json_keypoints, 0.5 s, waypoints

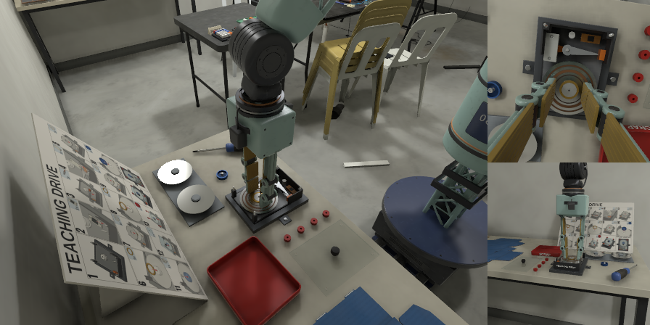R 904 -181 832, 0 0 -100, 0 100 0, 44. Base. Camera 1180 197 1360, -39 -62 -68, -84 55 -3
{"arm": {"points": [904.5, -181.5, 951.9, 904.1, -213.5, 831.9, 904.1, -149.0, 832.0]}, "base": [0.0, 0.0, 0.000]}

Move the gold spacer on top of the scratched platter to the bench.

{"arm": {"points": [903.6, -181.4, 945.5, 904.1, -208.4, 825.4, 904.4, -153.9, 825.6]}, "base": [0.2, 0.0, 0.000]}
